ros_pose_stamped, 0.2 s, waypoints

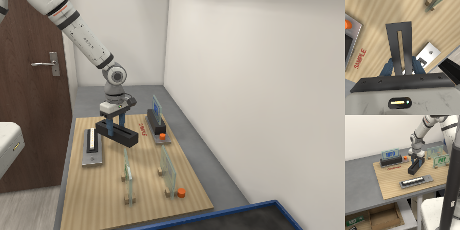R 516 157 107, 0 -1 -100, -65 -76 0, 49. Base. Camera 584 -634 576, 16 88 -45, 99 -14 8
pose: {position: {x: 0.5158, y: 0.1571, z: 0.1070}, orientation: {x: 0.938, y: -0.348, z: 0.003, w: 0.003}}
gripper: {position: 0.0491}
base: {forward: 0.0000, left: 0.0000, turn_left: 0.000}

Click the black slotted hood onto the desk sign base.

pose: {position: {x: 0.4736, y: 0.1773, z: 0.1157}, orientation: {x: 0.876, y: -0.483, z: 0.000, w: 0.000}}
gripper: {position: 0.0392}
base: {forward: 0.0001, left: 0.0000, turn_left: 0.000}
